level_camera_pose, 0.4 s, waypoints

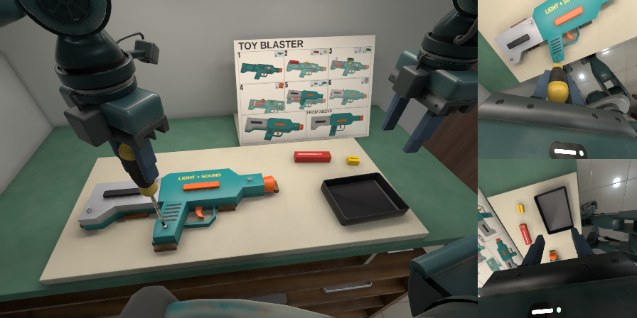R 277 237 316, 1 100 0, 12 0 -99, 52. L -142 235 232, 0 100 1, 87 1 -49, 29. Base. Head -19 43. Camera 459, 0 68 73, 100 0 0
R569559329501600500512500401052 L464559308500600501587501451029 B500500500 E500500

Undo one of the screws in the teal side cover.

L464559308500600501510501400000
